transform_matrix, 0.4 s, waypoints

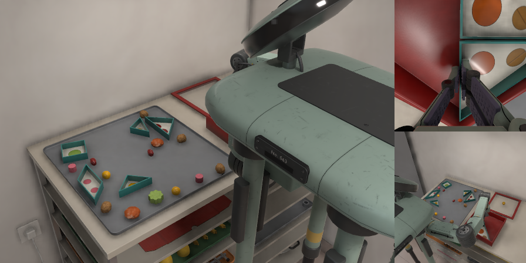R 595 -274 43, -1 1 -100, -69 72 2, 3. Base. Camera -371 615 868, 68 -49 -55, -59 -81 -1
matrix: -0.722 -0.691 -0.013 0.595 -0.691 0.722 0.013 -0.274 0.000 0.019 -1.000 0.043; gripper: 0.003
base: 0.000 0.000 0.000

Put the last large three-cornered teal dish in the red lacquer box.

matrix: -0.723 -0.691 -0.014 0.593 -0.691 0.722 0.015 -0.274 0.000 0.021 -1.000 0.034; gripper: 0.000
